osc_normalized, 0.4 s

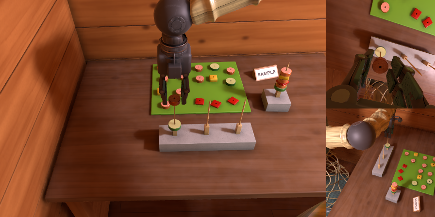R 636 -19 211, 0 0 -100, -37 -93 0, 39. Base. Camera 128 192 725, 66 -23 -72, -36 -93 -4

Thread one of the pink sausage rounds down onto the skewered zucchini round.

[-0.016, 0.005, 0.044, 0.000, 0.000, 0.000, 0.30, 0.000, 0.000, 0.000]
